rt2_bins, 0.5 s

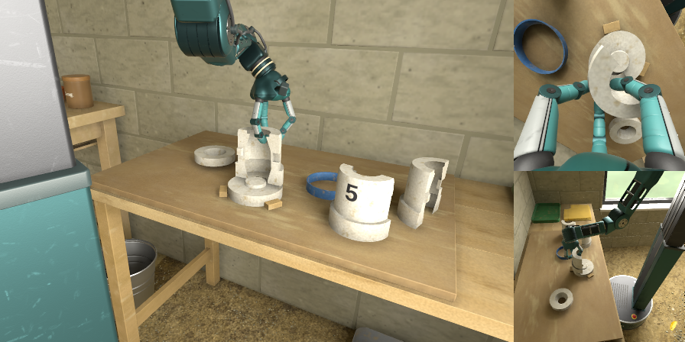R 452 171 159, -6 -13 -99, -58 81 -7, 30, tips 0 -21 151, 24 14 152, -18 10 150. Base. Camera -148 -420 412, 63 67 -38, 73 -68 2

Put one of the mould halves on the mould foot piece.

0 121 126 125 130 129 129 230 128 129 127 124 126 126 129 128 128 128 128 128
